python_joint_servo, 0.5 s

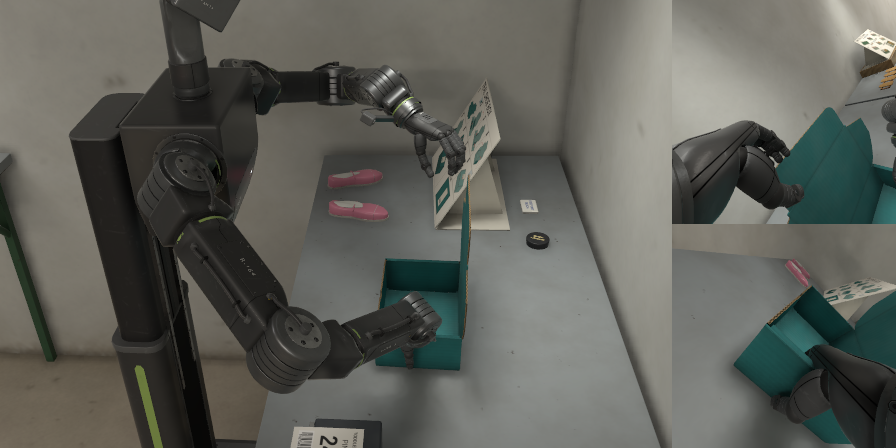R joints 53 45 -86 96 87 -44 -47, 432 -108 14, 0 -4 -100, 4 100 -4, 4, tips 13 30 103, 17 47 104, 3 48 103, -10 48 101, -23 48 92. L joints 59 54 -53 131 50 -58 45, 486 83 323, 25 -32 -92, -80 47 -38, 37, tips 12 -15 104, 18 -64 105, 4 -64 105, -10 -64 102, -24 -65 91. Torso joints 832. Base. Camera 435 -1170 990, -10 84 -53, 99 9 -5
right.servo_j([0.933, 0.786, -1.507, 1.675, 1.524, -0.762, -0.825])
right.gripper.move(0.004)
right.move_thumb(0.013, 0.030, 0.103)
right.move_index(0.017, 0.047, 0.104)
right.move_middle(0.003, 0.048, 0.103)
right.move_ring(-0.010, 0.048, 0.101)
right.move_little(-0.023, 0.048, 0.092)
left.servo_j([1.029, 0.941, -0.932, 2.291, 0.881, -1.019, 0.786])
left.gripper.move(0.037)
left.move_thumb(0.012, -0.015, 0.104)
left.move_index(0.018, -0.064, 0.105)
left.move_middle(0.004, -0.064, 0.105)
left.move_ring(-0.010, -0.064, 0.102)
left.move_little(-0.024, -0.065, 0.091)
torso.move(0.832)
base.move(0.000, 0.000, 0.000)

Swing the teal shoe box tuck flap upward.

right.servo_j([0.925, 0.780, -1.512, 1.664, 1.524, -0.759, -0.832])
right.gripper.move(0.000)
right.move_thumb(0.015, 0.049, 0.096)
right.move_index(0.017, 0.037, 0.100)
right.move_middle(0.003, 0.046, 0.102)
right.move_ring(-0.010, 0.047, 0.101)
left.servo_j([0.832, 0.613, -0.916, 2.201, 0.120, -1.096, 1.259])
left.gripper.move(0.036)
left.move_little(-0.023, -0.066, 0.091)
